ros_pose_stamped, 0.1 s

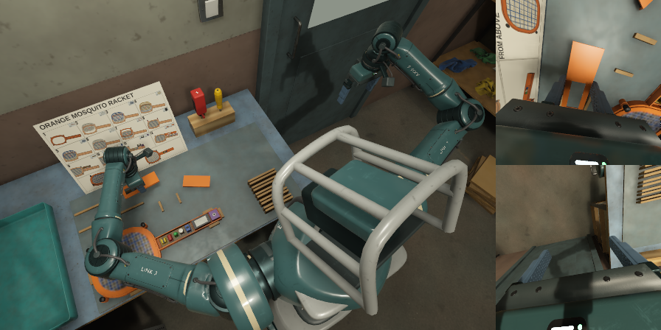R 382 -398 325, 0 0 -100, 0 100 0, 110. L 544 361 65, 0 1 -100, -100 -7 -1, 45. Base. Camera 28 225 989, 38 -25 -89, -48 -88 3
right_pose: {position: {x: 0.3817, y: -0.3985, z: 0.3251}, orientation: {x: 0.000, y: 1.000, z: 0.000, w: 0.000}}
right_gripper: {position: 0.1100}
left_pose: {position: {x: 0.5442, y: 0.3607, z: 0.0654}, orientation: {x: -0.731, y: 0.682, z: 0.001, w: 0.004}}
left_gripper: {position: 0.0451}
base: {forward: 0.0000, left: 0.0000, turn_left: 0.000}

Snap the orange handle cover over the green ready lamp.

right_pose: {position: {x: 0.3814, y: -0.3984, z: 0.3252}, orientation: {x: 0.000, y: 1.000, z: 0.000, w: 0.000}}
left_pose: {position: {x: 0.5324, y: 0.3587, z: 0.0802}, orientation: {x: -0.785, y: 0.620, z: 0.002, w: 0.003}}
left_gripper: {position: 0.0352}
base: {forward: -0.0001, left: 0.0001, turn_left: 0.000}
